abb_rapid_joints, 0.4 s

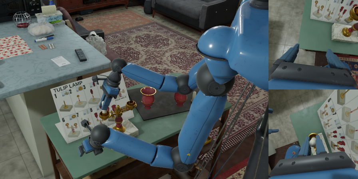R joints -27 37 75 11 -91 153, 623 120 950, 22 31 -93, 83 -56 1, 21. L joints 25 5 106 27 -88 133, 534 327 879, 51 -27 -82, -45 -89 2, 94. Torso joints 678. Base. Camera -124 1000 1783, 46 -71 -54, -84 -54 0
T_ROB_R: MoveAbsJ [-26.9,36.8,74.6,10.8,-91.1,153.1], vmax, fine, tool0;
T_ROB_R: g_MoveTo 20.8;
T_ROB_L: MoveAbsJ [24.8,4.8,106.5,26.7,-88.3,133.3], vmax, fine, tool0;
T_ROB_L: g_MoveTo 94.0;
Set_torso [677.5];
Set_base [0.0,0.0,0.0];

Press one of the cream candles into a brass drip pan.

T_ROB_R: MoveAbsJ [-27.0,36.9,74.8,10.5,-91.5,153.2], vmax, fine, tool0;
T_ROB_R: g_MoveTo 41.8;
T_ROB_L: MoveAbsJ [24.8,4.7,106.6,26.8,-88.3,133.2], vmax, fine, tool0;
Set_base [0.0,-0.1,0.0];
